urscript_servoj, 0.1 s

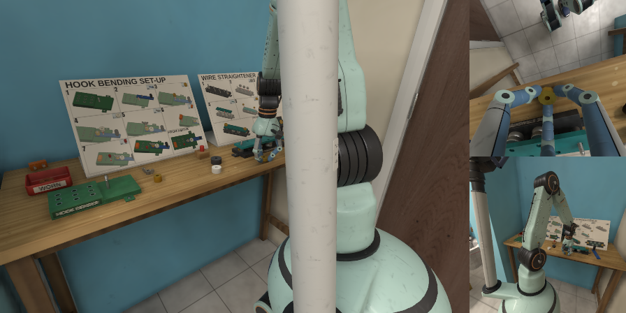R joints 39 9 129 11 34 -77, 261 -227 16, 1 -2 -100, 87 49 0, 23, tips 0 -20 146, 16 10 146, -18 10 146. Torso joints 200. Base. Camera -162 439 364, 59 -70 -41, -76 -65 2
servoj([0.6812, 0.1496, 2.2526, 0.1970, 0.5869, -1.3520])
rq_move(213)
set_thumb([0.000, -0.020, 0.146])
set_index([0.016, 0.010, 0.146])
set_middle([-0.018, 0.010, 0.146])
set_torso([0.200])
set_base([0.000, 0.000, 0.0000])

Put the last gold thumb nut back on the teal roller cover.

servoj([0.6850, 0.1229, 2.2442, 0.1882, 0.6211, -1.3447])
rq_move(239)
set_thumb([0.000, -0.008, 0.141])
set_index([0.003, 0.002, 0.139])
set_middle([-0.003, 0.002, 0.139])
set_base([0.000, 0.000, 0.0001])
